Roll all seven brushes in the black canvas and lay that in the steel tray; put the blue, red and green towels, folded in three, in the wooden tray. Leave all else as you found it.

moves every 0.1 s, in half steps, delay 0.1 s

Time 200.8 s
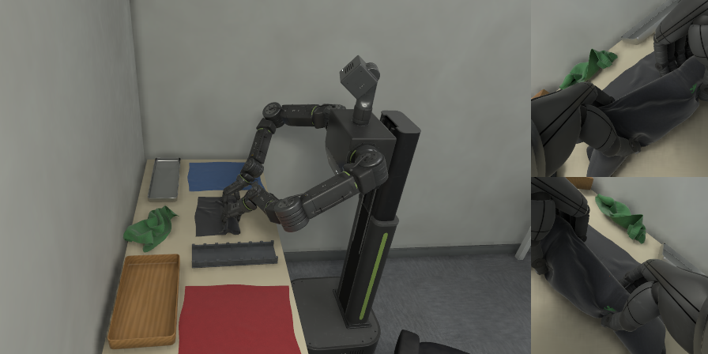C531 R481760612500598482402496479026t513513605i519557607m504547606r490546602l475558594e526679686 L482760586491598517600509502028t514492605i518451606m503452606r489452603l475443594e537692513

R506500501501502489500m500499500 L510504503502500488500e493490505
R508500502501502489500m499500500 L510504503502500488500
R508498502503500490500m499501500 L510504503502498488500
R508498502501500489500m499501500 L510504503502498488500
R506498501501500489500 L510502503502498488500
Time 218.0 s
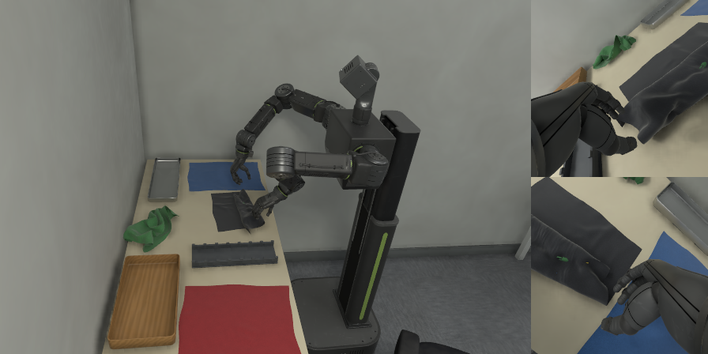C531 R493747648544589495412542479033t511509604i518561605m503549605r490549602l475556594e538662703 L515746583490599503597509524038t513486605i517436606m503436605r490435602l477433592e525656533

R505492498
hold
hold
hold
R504502497499500506500t501509500m500512500r500509500l502506499 L502502501502500501500t500497500i500503500m500501500r500503500l500503500
R505504494499500511500 L504504502501500503500t500492499i500505499m500502499
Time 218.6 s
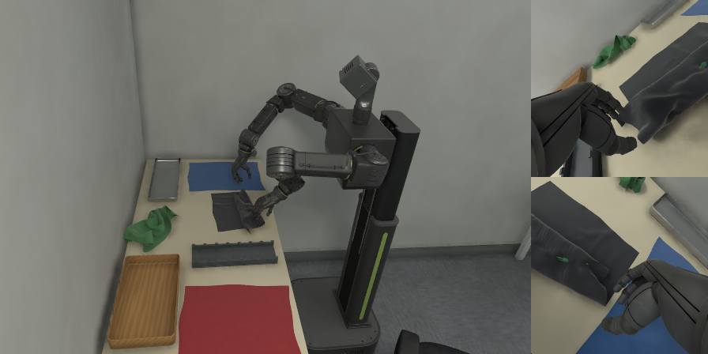C531 R493746648539592496410538477033t512509604i518561605m503549605r490550602l475556594e541662705 L515746583490599503597509524038t513486605i517436606m503436605r490435602l477434592e525656533

R506506492499500515500r500509500 L504506502503498504500t500498500i500502500m500501500e499500515
R506506492498498517500r500505500l500504499 L503508504503498504500m500502500e499498520
R506508492498498517500l500502499 L503508504503498504500t500502500i500499500e500500522
R506508492500498518500 L504508505503498504500e500502522
R507508490500498518500 L504508502503498504500e500502518
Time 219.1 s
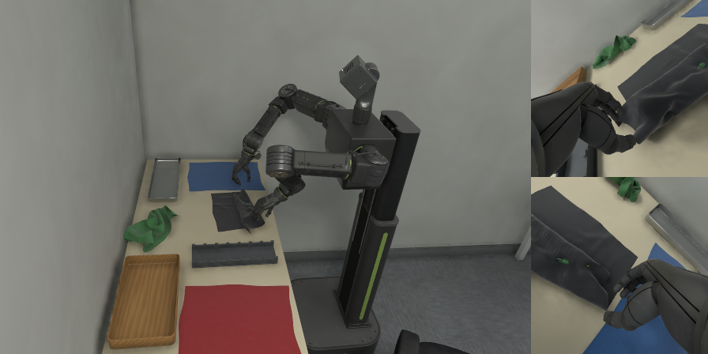C531 R494748646529596495407527476030t513518604i518561605m503561605r490561602l476563592e543663707 L515748584488599504596510525032t513483604i517439606m503438605r490437602l477436592e525656535

R507508490500498518500 L503510504503498504500e500506518
R507508490497498519500 L503510504503498504500e500506521
R506508492497498519500 L504508505502498505500e500502522
R506508492497498519500 L504508505e500500522
R506508492498500517500 L503508504501498503500e500502521
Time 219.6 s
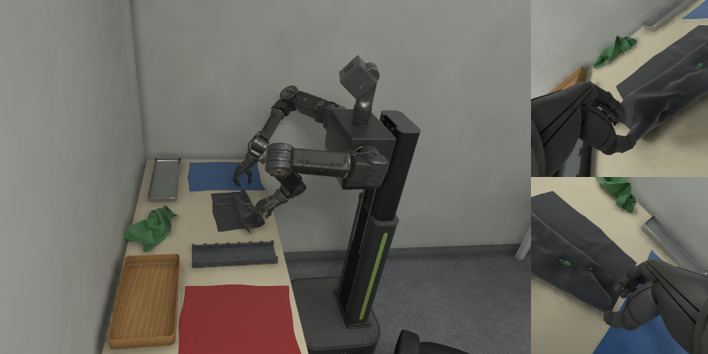C531 R494751645515599494404513475030t513518604i518561605m503561605r490561602l476563592e545666708 L515750585485599506595513527032t513483604i517438605m503438605r490437602l477436592e525657540

R507508490498500517500 L503508504503498504500e500500521
R507510490500498518500 L504510502503498504500e501506519
R505508491499498520500 L505508503503498504500e501506519
R505508491499498520500 L504508505503498504500e502506522
R506508492498498517500 L503508504503498504500e502504522
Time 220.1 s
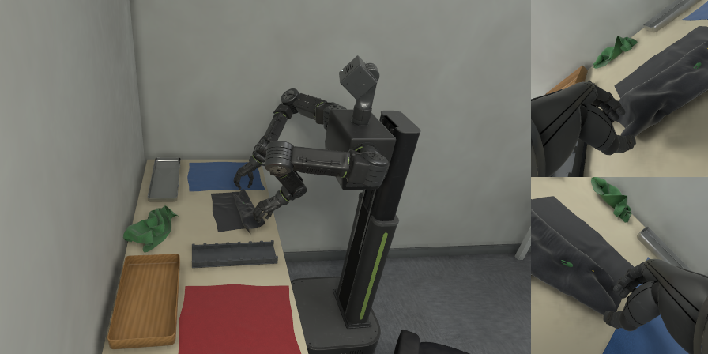C531 R495753643501600493404499474030t513518604i518561605m503561605r490561602l476563592e547670709 L516752586482598507595515529032t513483604i517438605m503438605r490437602l477436592e525658544

R506510492498498517500 L503510504503498504500e502506522
R506514492498500517500 L504514502501498503500e502510522
R506520492499500515500 L504520502501498503500e500516521
R505524494 L502524501
R505526496 L502526501
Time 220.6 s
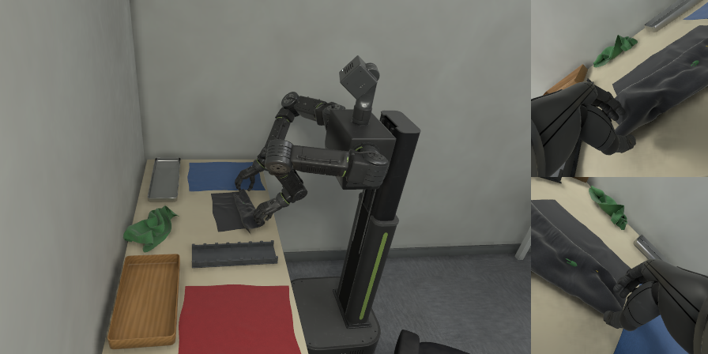C531 R495756641489599491405487473030t513518604i518561605m503561605r490561602l476563592e549674709 L516756587480598508594517530032t513483604i517438605m503438605r490437602l477436592e525659549

R502526496 L503524499
R501522498 L503522499
R503514499 L501514498
hold
hold
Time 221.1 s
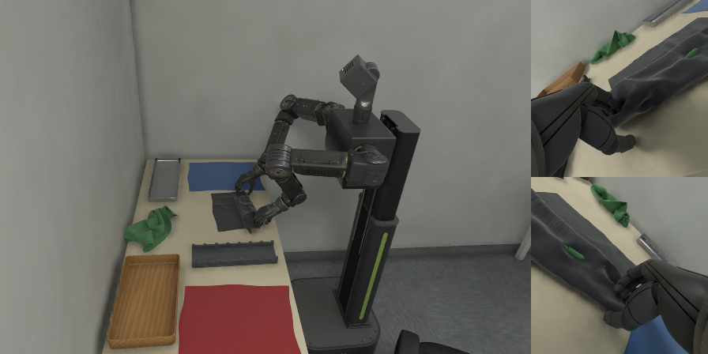C531 R495761641488599491405486473029t512518604i518561605m503561605r490561602l476563592e547676707 L516761587480598508594517530032t513483604i517438605m503438605r490437602l477436592e526664550

L501500498
hold
Rt500502500i500498500m500498500r500497500l500499500 Lt500498500i500503500m500503500r500503500l500502500
Rt500504500i500496500m500495500r500494500l500496500 Lt500496500i500505500m500505500r500505500l500505500
Li500505500r500505500
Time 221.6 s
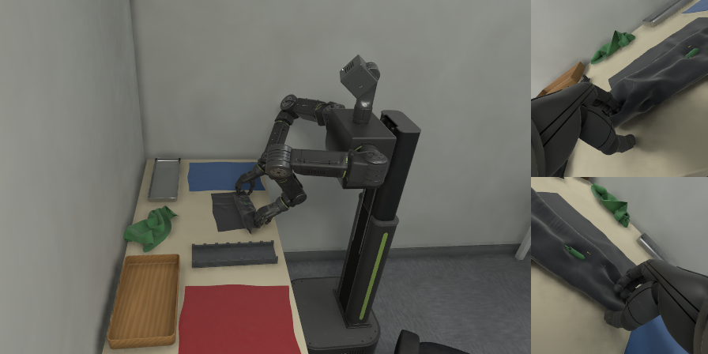C531 R496761641489599491405487473028t512519604i518560605m503560605r490559602l476562592e547676707 L516761587480598508594517531030t513482604i517440605m503440605r490439602l477437592e526664550

Rt500504500i500496500m500495500r500494500l501496500 Lt500497500i500505500m500505500r500505500l500505500
Rt500503500i500496500m500495500r500494500l501494500 Lt500497500i500505500m500505500r500505500l500505500
Rt500503500i500496500m500495500r500494500 Lt500497500i500505500m500505500r500505500l500505500
Rt500504500i500496500m500495500r500494500l500494499 Lt500497500i500505500m500505500r500506500l500505500
Ri500496500m500495500r500494500l500494499 Lt500497500i500505500m500505500r500506500l500505500
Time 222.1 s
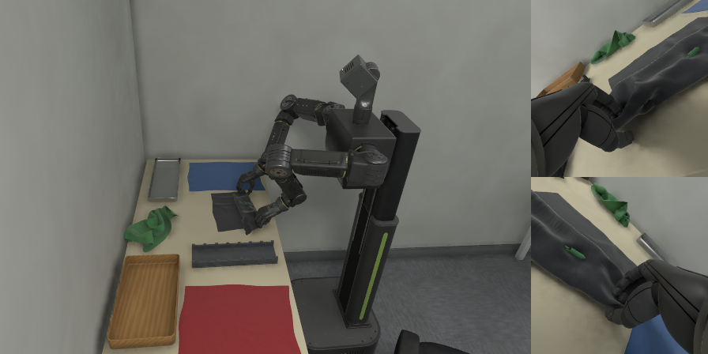C531 R496761641489599491405487473016t513523604i518553605m503551605r490550603l477554592e547676707 L516761587480598508594517531017t513477604i517448605m503448605r490447602l477446592e526664550

Rt500504500i500496500m500495500r500494500l500495500 Lt500497500i500506500m500505500r500506500l500505500
Rt500504500i500495500m500495500r500494499l500496500 Lt500496500i500506500m500505500r500506500l500505500
Rt500504500i500495500m500495500r500494499l500495500 Lt500496500i500506500m500505500r500506500l500505500
Rt500504500i500495500m500495500r500495500l500495500 Lt500496500i500506499m500505500r500506500l500505500
Rt500505500i500495500m500495500l500495500 Lt499496500i500507498m500505500r500506500l500505500
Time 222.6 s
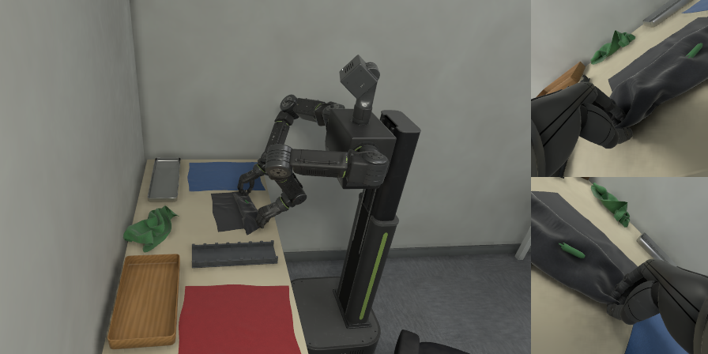C531 R495761641488599491405486473004t513529604i518547605m503544605r490540602l477546592e547676707 L516761587480598508594517531004t513472604i517456606m503455605r490457603l477453592e526664550

Rt500505500i500495500m500495500l500495500 Lt499496500m500506499l500506500
Rt499505500i500495499l500496500 Lt500495500m500505500
Rt499506500i500494499 Lt500494500
Rt499507499 Lt500493500
Rt500510497i499495498m501496498 Lt500494499i499500500
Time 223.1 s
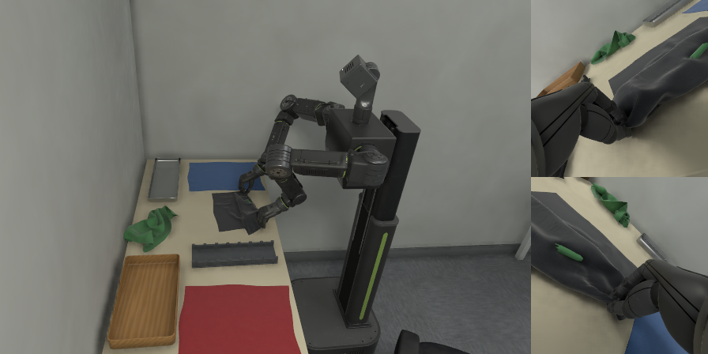C531 R495761641488599491405486473000t513532606i519542606m503540606r490538602l476540592e547676707 L516761587480598508594517531000t512470606i518459605m503460606r490462603l476460592e526664550

Rt502523490i497488495m501493496 Lt502483494i499507497m501505497
Rt504534482i497482491m501490494 Lt504472487i498514494m502509495
Rt505536480i498481490m501489494 Lt505465480i498519490m502511493
Ri500480490
hold
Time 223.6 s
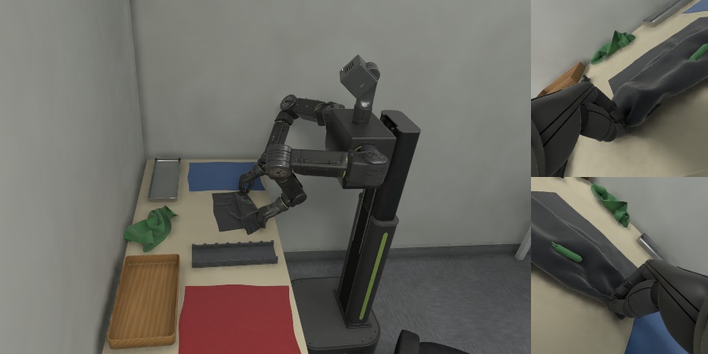C531 R495761641488599491405486473000t513533605i518542606m504540606r490538602l477540592e547676707 L516761587480598508594517530000t513468605i518459605m502461606r490462603l477460592e526664550

Ri497480490
hold
hold
hold
hold
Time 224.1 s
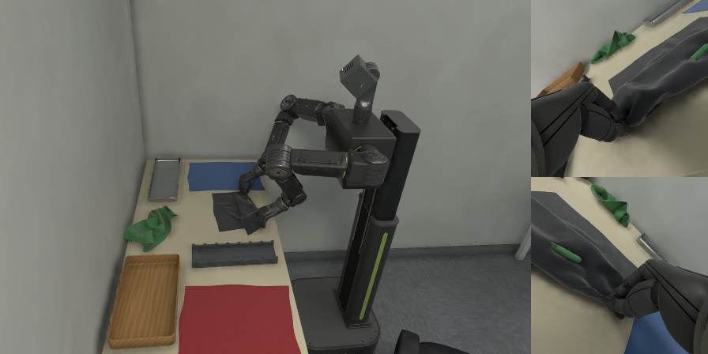C531 R495761641488599491405486473000t513533605i518542605m504540606r490538602l477540592e547676707 L516761587480598508594517531000t513468605i518458605m503461606r490462603l477460592e526664550

L501502498
hold
hold
R500494500501500498500 L499494497504500497500
R498488499500500496500 L497486496505502496500e496490473
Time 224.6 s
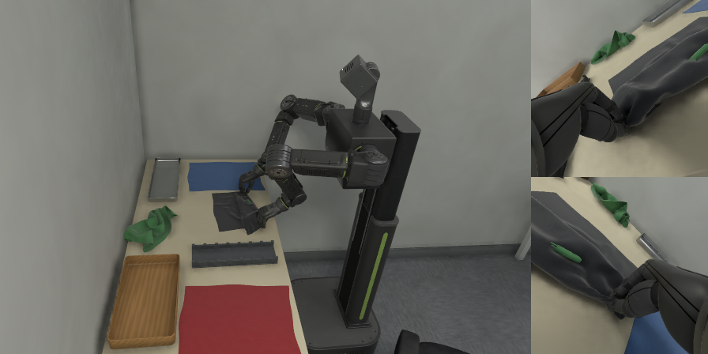C531 R495761641488599491405486473000t513533605i518542605m504540606r490538602l477540592e547676707 L516761587480598508594517531000t513468605i518458605m503461606r490462603l477460592e526664550

R496482498501500494500 L493478496506502492500e495490457
R496478495500502491500 L494476495506502489500e496486452
R497478496500502491500 L491474495506502489500e496484451
R496478498500502491500 L491474495507502490500e497484453
R494480499501500489500 L491476495507502490500e499488454
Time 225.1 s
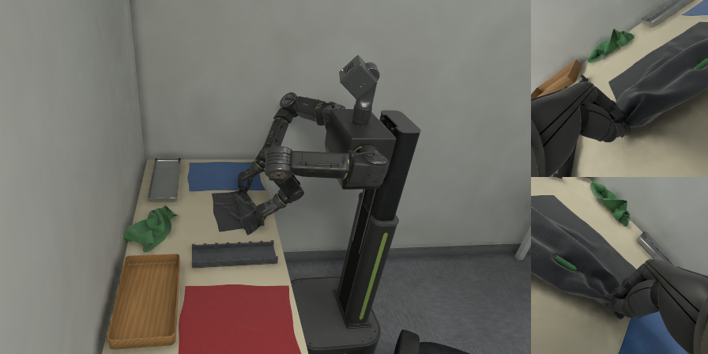C531 R495757641494599492404492474000t513533605i518542605m504539606r490538602l477540592e547674708 L514756587487598512595509530000t513468605i518458605m503461606r490462603l477460592e525661542

R492480498503500490500e490486497 L491478495507502490500e501488455
R492482498503502490500e487484495 L489478494507502490500e501490455
R493484496501502489500e487484495 L487478495507502490500e504492454
R493482496501502489500 L485478494507502490500e505492455
R493484496501500489500 L488480493507502490500e506494458
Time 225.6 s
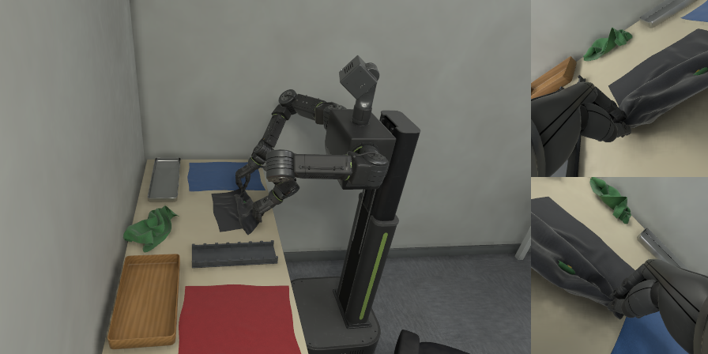C531 R493754641502600493403500474000t513533605i518542605m504540606r490538602l477540592e545670707 L512751586494598518596500529000t513468605i518458605m503461606r490462603l477460592e525659532

R490486497501500489500 L488482493507502490500e507498456
R492488498500500491500 L489484494506502492500e507500461
R495490497501500494500 L493490496
R499494497
hold
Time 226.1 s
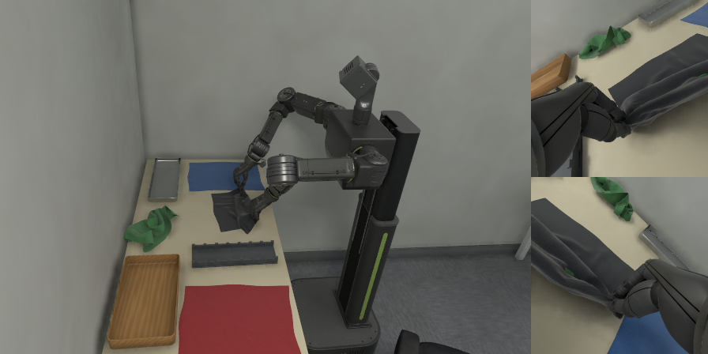C531 R491751640509599493404507475000t513533605i518542605m504540606r490538602l477540592e542667706 L509748585500598522596493527000t513468605i518458605m503461606r490462603l477460592e527658523

hold
R498494499500502496500 L496494495502500496500e503500486
R492490498501502494500 L489488492504500493500e506498476
R488486496501502489500 L482482491506500489500e509496466
R488484496501500489500 L481482488507502490500e511498463
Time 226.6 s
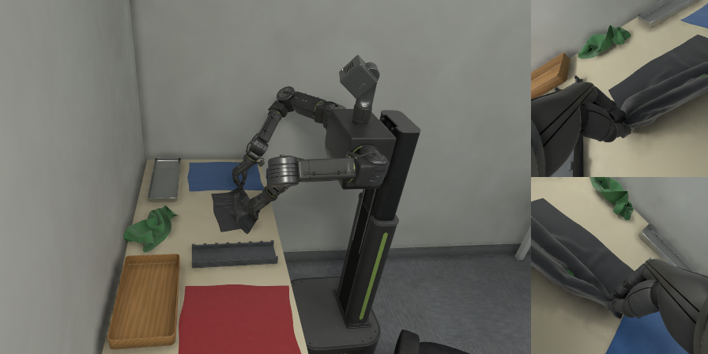C531 R490750640511599494404510475000t513533605i518542605m504540606r490538602l477540592e541666705 L508747585503597523596490527000t513468605i518458605m503461606r490462603l477460592e527658521

R488484498501500489500 L479482489507502490500e510494469
R488484498501502489500 L479482489507502490500e509490475
R486486497502502488500 L481484490506502489500
R484488496502502488500 L478488491506502489500
R484490496501502489500t504534481 L478490491506502489500
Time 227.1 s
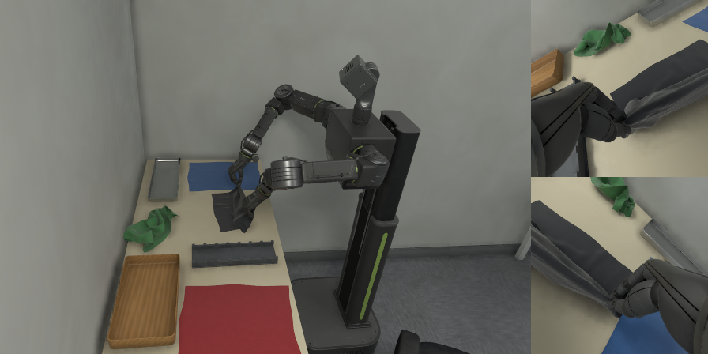C531 R487747640521598494405519476000t513534605i518542606m504540606r490538602l477540592e538663703 L503743583511595528595481525000t513468605i518458605m503461606r490462603l477460592e529656515

R484492496501502489500 L476492490507502490500
R484492496501502489500 L478494491507502490500
R485494494501502489500 L476496490506502489500
R482496495501502489500 L477498488506502489500
R482496495501502489500 L474498489506502489500
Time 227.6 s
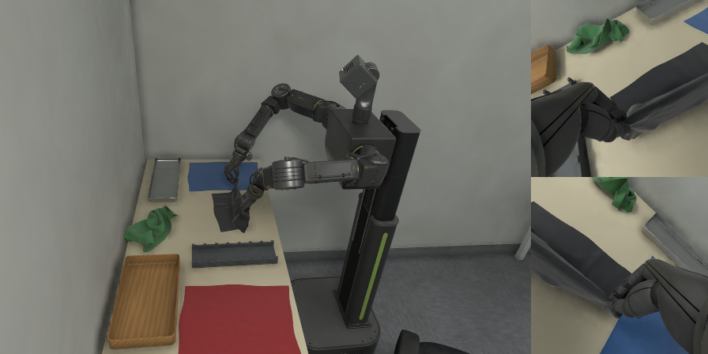C531 R483746639529596495406527478000t513534605i518542606m504540606r490538602l477540592e534661700 L497742581520593532593472523000t513468605i518458605m503461606r490462603l477460592e530654512

R481496497501504489500 L476498490505502491500
R482496495501504489500 L476498490505502491500e500496500
R484496496501502489500 L478498491505502491500e499498502
R487496495500502491500 L480498492506502492500e499500502
R492496498501502494500 L488498493
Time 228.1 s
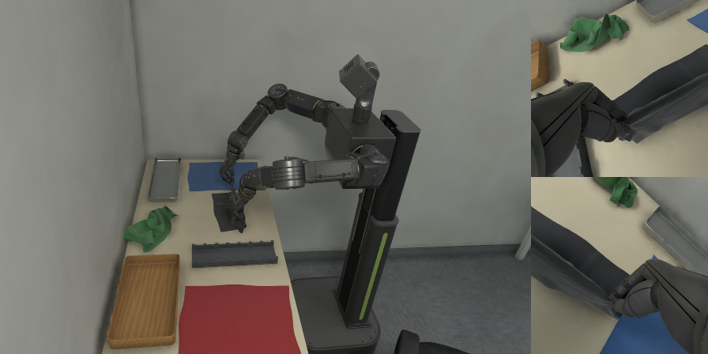C531 R479745639537593494409535480000t513534605i518542606m504540606r490538602l477540592e530660695 L492742580527590535591464520000t513467605i518458605m503460606r490462603l477460592e530654511

hold
hold
hold
hold
hold
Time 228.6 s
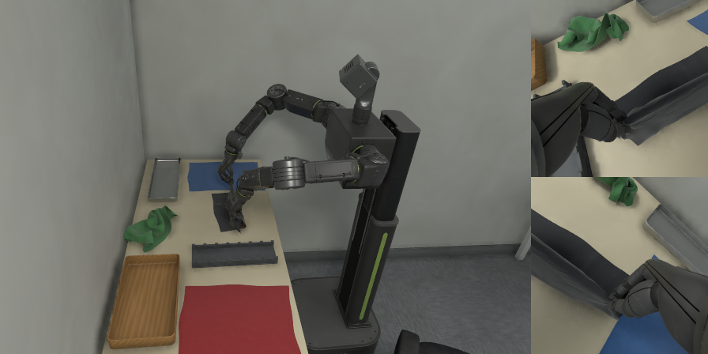C531 R478745639539592494409537481000t513534605i518542606m504540606r490538602l477540592e529660694 L491742579529589536591463519000t513467605i518458605m503460606r490462603l477460592e530654511

hold
R501500498 L501500498501500498500
R493504496500502496500 L491504495502500496500
R482506495499502493500 L479508493504500493500
R474510493498504490500 L472512490505500491500
R471512491498504490500 L467514490506502492500
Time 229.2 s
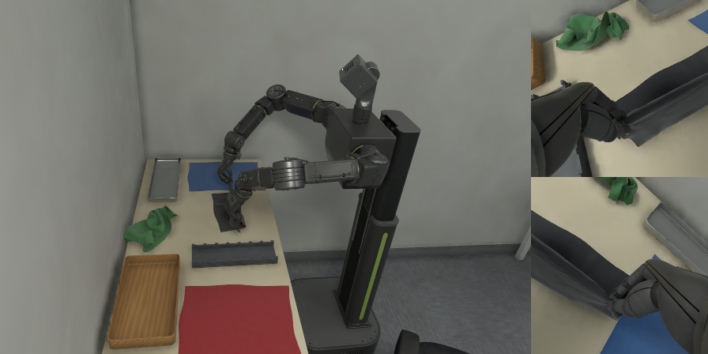C531 R477746638541591494410539482000t513534605i518542606m504540606r490538602l477540592e527661692 L489743579531588537590461519000t513467605i518458605m503460606r490462603l477460592e530655512

R472514492501504489500 L467516490506502492500
R472512492500504491500 L467516490506502492500
R472514492500504491500 L472520490506500492500
R474518493500504491500 L472522490506500492500
R477520492500504491500 L473526491505500491500
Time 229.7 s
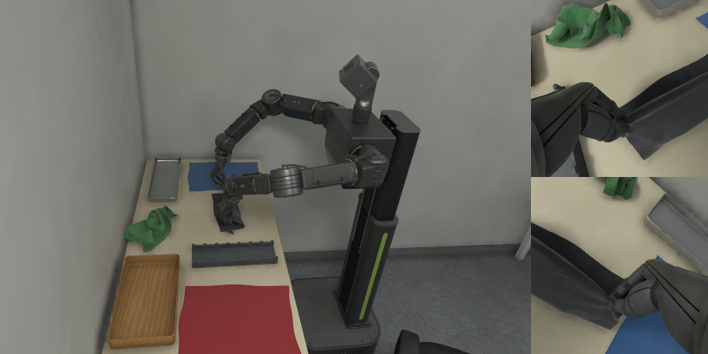C531 R470749637548587492413546484000t513534605i518542606m504540606r490538602l477540592e523665685 L481746577537583541587454516000t513467605i518458605m503460606r490462603l477460592e530662512

R479522493500504491500 L475526491505502491500
R480522494501504494500 L480528492505502494500
R482522495501504494500 L481530492505502496500
R485524494503504495500 L481530492505500496500
R488522493502504496500 L483528493503500495500
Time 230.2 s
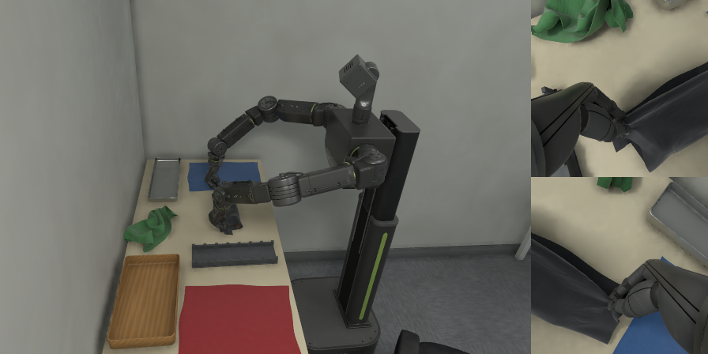C531 R465754635554584491416552487000t513534605i518542606m504540606r490538602l477540592e519670678 L476753575543579543584448513000t513467605i518458605m503460606r490462603l477460592e529671516

R491514495501502498500 L491518495
hold
hold
R504498500500500500500
hold
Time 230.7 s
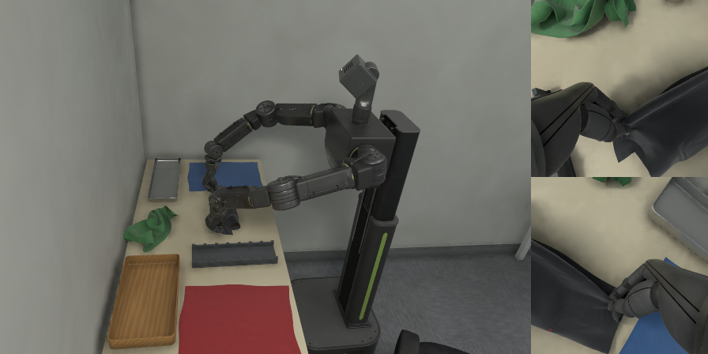C531 R463757635555583490417554488000t513534605i518542606m504540606r490538602l477540592e517673674 L473757575545578544583445512000t513467605i518458605m503460606r490462603l477460592e529676519

R503498499
hold
hold
L503496499
hold
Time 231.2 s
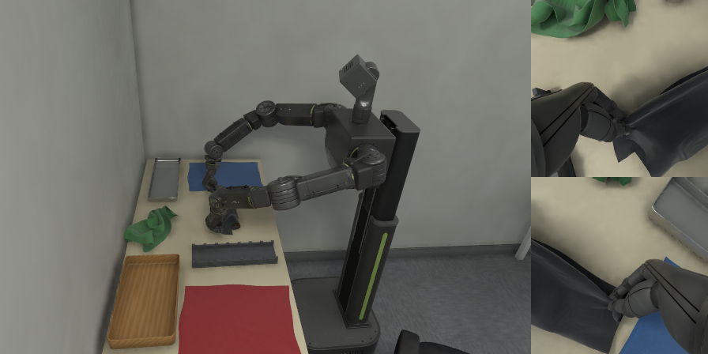C531 R463757635555583490417554488000t513534605i518542606m504540606r490538602l477540592e517673674 L473757575545578544583445512000t513467605i518458605m503460606r490462603l477460592e529676519

hold
hold
hold
Lt505467482
Rt503527486i498485493m500494495r500503500l499503500 Lt503473486i498514493m501506495r500497500l499497500
